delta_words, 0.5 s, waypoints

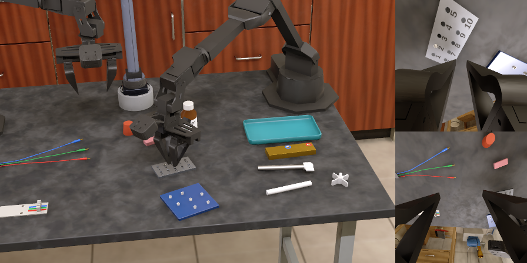R -269 697 1398, -3 100 -1, 98 3 21, 66. L -85 845 1300, -6 100 -7, 74 0 -68, 17. Camera 1690, -1 51 86, 100 3 0

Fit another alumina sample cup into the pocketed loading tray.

R right 0 tipaway 0 L right 28 down 2 near 64 tipnear 6 ccw 6 tipleft 5
